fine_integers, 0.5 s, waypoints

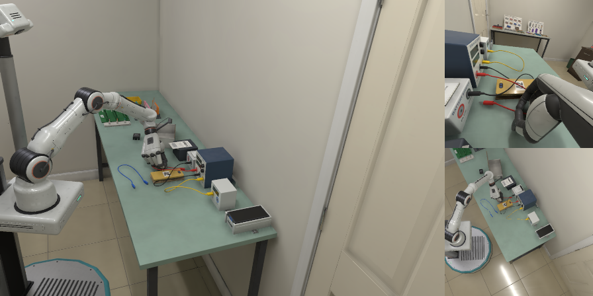R 520 438 9, 41 -2 -91, -4 -100 1, 0, tips 25 57 155, 26 74 157, 9 64 89, -14 61 80, -31 59 72. Base. Camera 762 -1201 962, 3 90 -44, 100 1 9
52024,43803,889,30548,-518,6595,0,2468,5704,15490,2644,7374,15740,945,6363,8898,-1418,6078,7954,-3115,5941,7241,0,0,0

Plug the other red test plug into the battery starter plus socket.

47639,47597,979,30921,5927,6627,0,2590,6859,14854,2886,6212,15013,939,6301,8956,-1438,6119,7919,-3020,5867,7266,-7,-7,0
